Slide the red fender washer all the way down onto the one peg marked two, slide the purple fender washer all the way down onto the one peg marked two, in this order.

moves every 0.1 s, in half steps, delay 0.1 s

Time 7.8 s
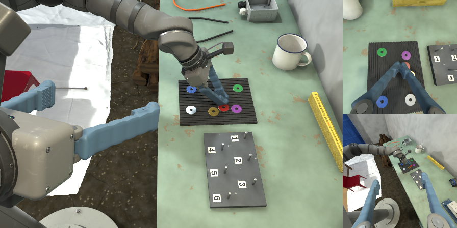C554 R478573305526563574595497469124e481593204 L535671380552585488478500403000e425598417

L504508509
L502508492
L504506482
L506506471
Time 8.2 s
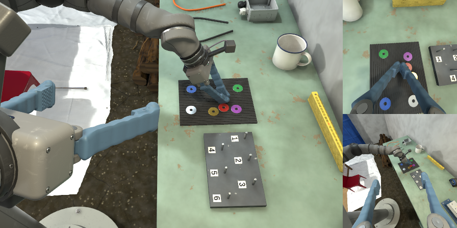C554 R477573305526563574595497469124e481593204 L536671381551585488476500403000e426598417

L507506465
L506506471
hold
hold
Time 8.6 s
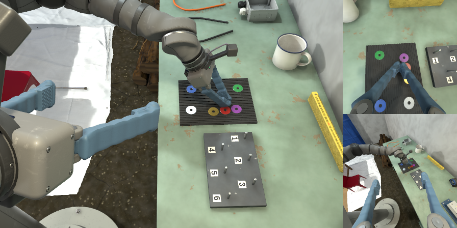C554 R478573305526563574595497469124e481593204 L537671378551585488476501403000e427598415

hold
hold
L501500504
L504496511498496500500
L503500513
